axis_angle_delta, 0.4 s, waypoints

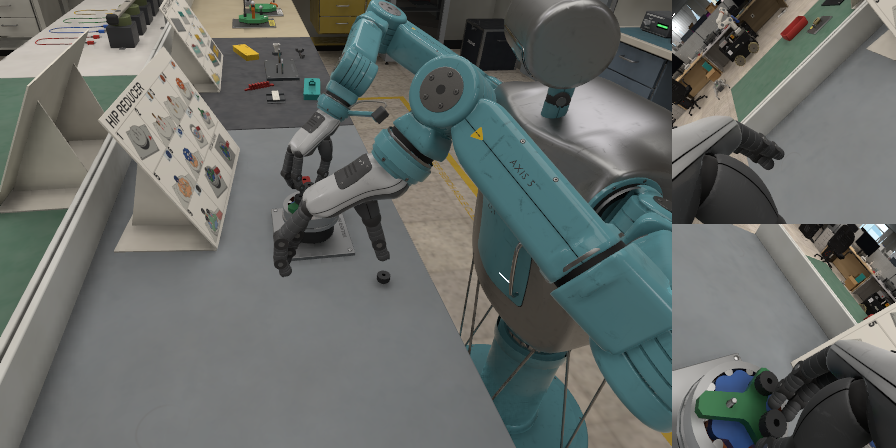R 526 -121 952, -1 -1 -100, 91 41 -1, 26, tips 15 26 124, 24 67 125, 6 67 125. L 540 232 1061, 1 0 -100, -100 0 -1, 96, tips 15 12 123, 21 -106 124, 4 -106 125. Base. Camera 620 642 1409, -16 -80 -58, -99 17 3

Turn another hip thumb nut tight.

right position: 0.2 0.1 -0.1; rotation: 0.01 0.01 1.00 43.7; gripper: 2.5; thumb: -0.1 0.0 0.0; index: 0.0 -0.1 0.0; middle: 0.0 0.0 0.0
left position: 0.0 0.0 0.0; rotation: 0.52 0.78 0.35 0.1
base: 0.0 0.0 0.0
